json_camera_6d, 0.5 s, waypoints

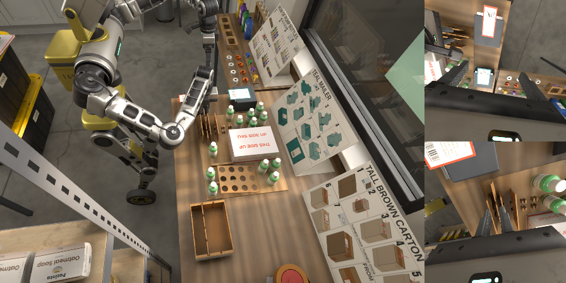R -37 -148 1079, -4 55 83, 99 -9 10, 20. L -22 -388 1037, -4 55 84, -8 -84 54, 110. Base. Camera 948, 4 -55 -84
{"right": {"position": [-0.037, -0.148, 1.079], "rotation": [-0.136, -0.829, 0.542, 0.990, -0.094, 0.105], "gripper": 0.020}, "left": {"position": [-0.022, -0.388, 1.037], "rotation": [-0.997, 0.043, -0.071, -0.075, -0.836, 0.544], "gripper": 0.110}, "base": [0.000, 0.000, 0.000]}

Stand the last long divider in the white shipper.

{"right": {"position": [-0.038, -0.167, 1.107], "rotation": [-0.154, -0.829, 0.538, 0.987, -0.109, 0.114], "gripper": 0.020}, "left": {"position": [-0.022, -0.388, 1.036], "rotation": [-0.997, 0.044, -0.071, -0.075, -0.835, 0.545], "gripper": 0.110}, "base": [0.000, 0.000, 0.000]}
